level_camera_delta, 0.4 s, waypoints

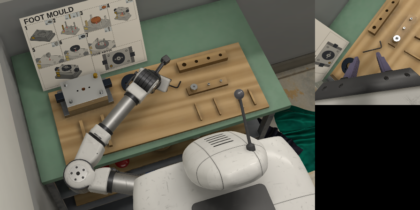R 13 1567 969, 19 81 55, 91 6 -40, 50. Base. Camera 1684, 0 88 48, 100 -1 0

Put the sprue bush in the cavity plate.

R620517509512459491500 B500500500
